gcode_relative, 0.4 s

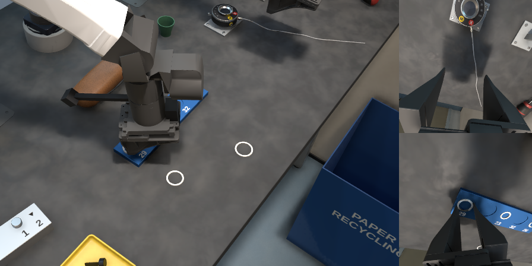R 333 -148 25, 8 8 -99, -52 85 3, 28. L 399 296 109, -5 -1 -100, -4 100 0, 75. Camera 665 -558 747, -27 55 -79, 85 52 8

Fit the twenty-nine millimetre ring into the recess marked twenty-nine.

T1 G91 G1 X-1.6 Y0.7 Z-1.9 A0.1 B-0.1 C0.0 S26.9
